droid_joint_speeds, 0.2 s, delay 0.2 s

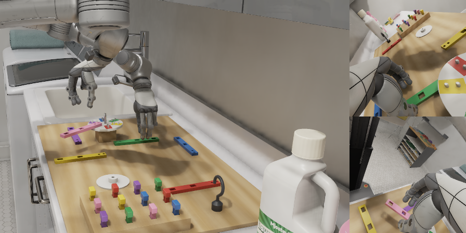R joints 85 61 -85 130 116 -48 -48, 442 -80 186, 0 0 -100, -50 87 0, 38, tips 14 23 134, 26 77 136, 7 77 136, -11 44 71. L joints 76 30 -84 80 109 -43 -43, 655 -39 50, 0 -2 -100, 7 100 -2, 44, tips 14 -21 135, 25 -82 136, 7 -81 136, -10 -43 71. Torso joints 890. Base. Camera 146 -1330 541, 42 86 -30, 90 -42 4

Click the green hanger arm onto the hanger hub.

[0.00, 0.00, 0.00, 0.00, 0.00, 0.00, 0.00, 0.77, 0.002, 0.011, 0.000, 0.000, -0.017, 0.000, 0.000, -0.017, 0.000, 0.000, 0.000, 0.000, -0.05, -0.04, 0.01, -0.06, -0.02, 0.01, -0.04, 0.75, 0.004, -0.017, 0.000, 0.000, 0.017, 0.000, 0.000, 0.017, 0.000, 0.000, 0.000, 0.000, 0.000, 0.000, 0.000, 0.00]
